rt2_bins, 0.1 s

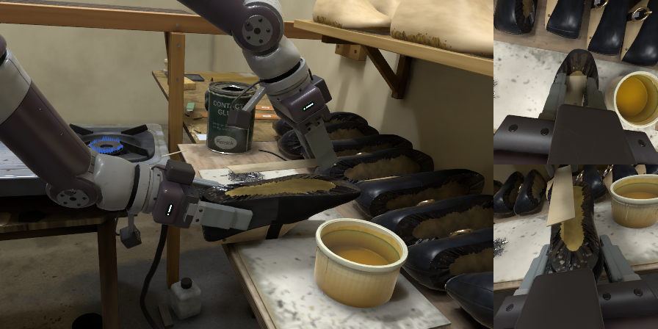R 586 62 579, 96 0 -28, 0 -100 0, 68. L 722 66 655, 55 1 -84, 0 -100 -1, 29. Camera 405 -473 878, 32 87 -38, 95 -31 8

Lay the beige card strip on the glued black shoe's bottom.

0 128 128 128 128 128 128 81 128 127 124 128 128 128 191
